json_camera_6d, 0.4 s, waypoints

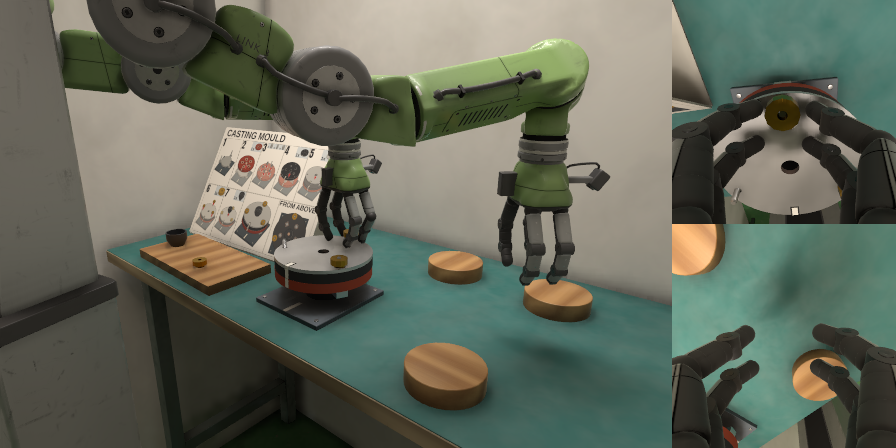R 273 58 678, 2 95 30, 3 30 -95, 49, tips 18 -33 147, 18 33 146, -18 33 147, -18 -32 147. L 18 20 918, 1 95 30, 64 23 -74, 36, tips 19 26 146, 18 -27 146, -18 -26 146, -18 26 147. Base. Camera 406, -2 -95 -30
{"right": {"position": [0.273, 0.058, 0.678], "rotation": [0.999, -0.026, 0.025, 0.031, 0.303, -0.952], "gripper": 0.049, "thumb": [0.018, -0.033, 0.147], "index": [0.018, 0.033, 0.146], "middle": [-0.018, 0.033, 0.147], "ring": [-0.018, -0.032, 0.147]}, "left": {"position": [0.018, 0.020, 0.918], "rotation": [0.771, -0.205, 0.603, 0.637, 0.226, -0.737], "gripper": 0.036, "thumb": [0.019, 0.026, 0.146], "index": [0.018, -0.027, 0.146], "middle": [-0.018, -0.026, 0.146], "ring": [-0.018, 0.026, 0.147]}, "base": [0.000, 0.000, 0.000]}

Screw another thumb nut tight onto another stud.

{"right": {"position": [0.273, 0.058, 0.678], "rotation": [0.999, -0.026, 0.025, 0.032, 0.303, -0.953], "gripper": 0.050, "thumb": [0.018, -0.033, 0.147], "index": [0.018, 0.033, 0.146], "middle": [-0.018, 0.033, 0.147], "ring": [-0.018, -0.033, 0.147]}, "left": {"position": [0.024, 0.021, 0.913], "rotation": [0.405, -0.281, 0.870, 0.914, 0.113, -0.389], "gripper": 0.037, "thumb": [0.019, 0.026, 0.146], "index": [0.018, -0.026, 0.146], "middle": [-0.018, -0.026, 0.146], "ring": [-0.018, 0.026, 0.146]}, "base": [0.000, 0.000, 0.000]}
